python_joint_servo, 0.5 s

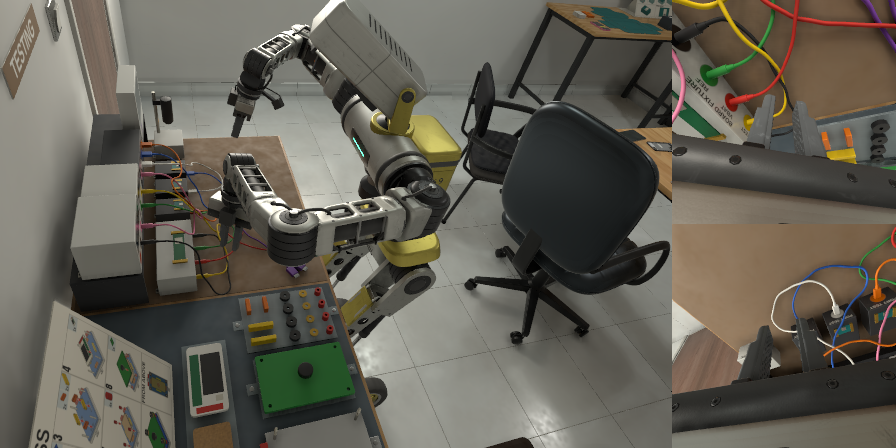R joints 112 79 -98 134 -92 92 -110, 350 -301 180, 25 -7 -97, 27 96 0, 27. L joints 94 14 -102 99 -97 88 -40, 418 33 74, 14 18 -97, -81 58 -1, 21. Torso joints 366. Base. Camera 523 797 902, -32 -65 -69, -94 30 15
right.servo_j([1.951, 1.380, -1.710, 2.340, -1.599, 1.603, -1.921])
right.gripper.move(0.027)
left.servo_j([1.639, 0.243, -1.779, 1.731, -1.690, 1.541, -0.698])
left.gripper.move(0.021)
torso.move(0.366)
base.move(0.000, 0.000, 0.000)

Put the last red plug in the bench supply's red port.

left.servo_j([1.608, 0.197, -1.762, 1.756, -1.570, 1.640, 0.012])
